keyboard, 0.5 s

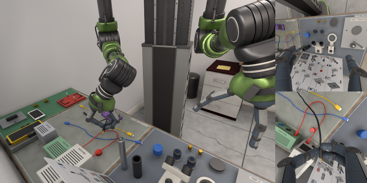R -144 396 453, -6 100 1, 100 6 6, 3, tips 0 -12 129, 12 8 131, -12 10 131. L 211 270 310, -25 95 17, 69 30 -66, 126, tips 0 75 145, 12 -74 147, -12 -74 147. Base. Camera 569, -2 48 88, 100 5 0

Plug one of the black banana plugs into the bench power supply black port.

R> a24 f31 s32 e20 j2 x3 thumb 0 2 -1 index 0 -1 0 middle 0 -1 -1
